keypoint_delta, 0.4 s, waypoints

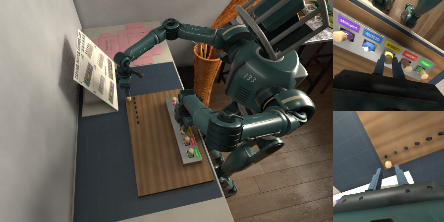R -204 835 802, 0 100 0, 5 0 -100, 35. L 82 835 570, 0 100 0, 45 0 -89, 21. Base. Camera 914, 0 78 62, 100 0 0

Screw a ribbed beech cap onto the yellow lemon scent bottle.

R500500500 L500502500472500519528500481 B500500500
